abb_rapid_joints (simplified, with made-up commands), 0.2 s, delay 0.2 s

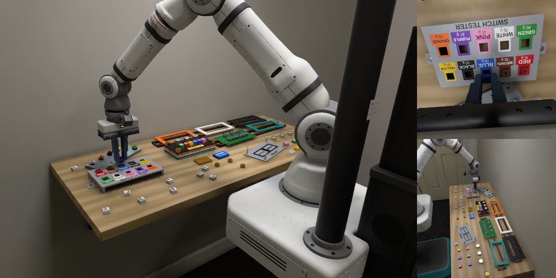R joints -29 41 96 0 43 30, 560 272 53, 0 0 -100, 3 100 0, 14. Torso joints 433. Camera -328 664 498, 71 -59 -37, -63 -78 3
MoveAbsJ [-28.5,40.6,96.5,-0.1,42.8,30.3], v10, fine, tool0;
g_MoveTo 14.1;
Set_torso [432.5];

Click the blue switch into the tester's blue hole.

MoveAbsJ [-28.6,41.2,96.5,-0.1,42.3,30.4], v20, fine, tool0;
g_MoveTo 0.1;
